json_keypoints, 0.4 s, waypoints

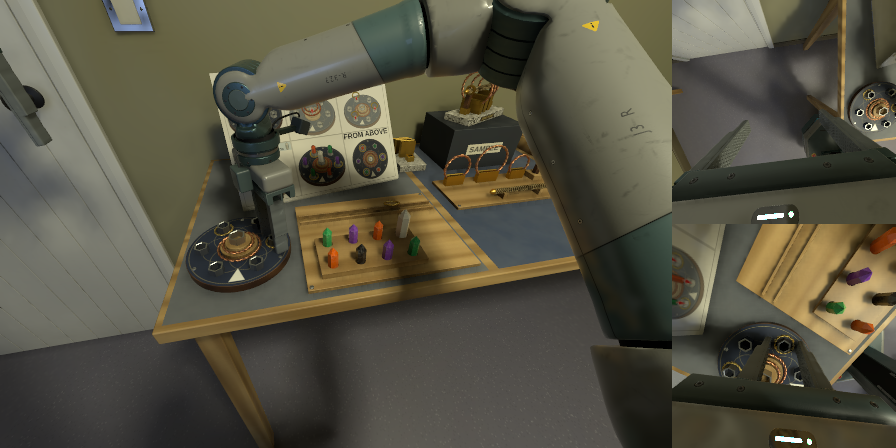R 557 13 20, 0 0 -100, -92 -40 0, 48. L 639 405 214, 0 0 -100, 0 -100 0, 128. Base. Head -12 38. Camera 139 -17 369, 77 -17 -62, -21 -98 0
{"right": {"points": [556.7, 13.3, 140.2, 587.6, 26.8, 20.2, 525.8, -0.3, 20.2]}, "left": {"points": [639.5, 405.2, 333.7, 639.2, 330.9, 213.9, 639.2, 478.9, 213.5]}, "base": [0.0, 0.0, 0.000], "head": [-0.215, 0.662]}

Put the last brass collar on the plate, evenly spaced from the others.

{"right": {"points": [566.2, -6.4, 183.6, 593.5, 8.8, 62.9, 533.5, -22.1, 64.3]}, "left": {"points": [639.4, 404.8, 333.9, 639.2, 330.6, 214.0, 639.2, 478.6, 213.8]}, "base": [-0.1, -0.2, 0.000]}
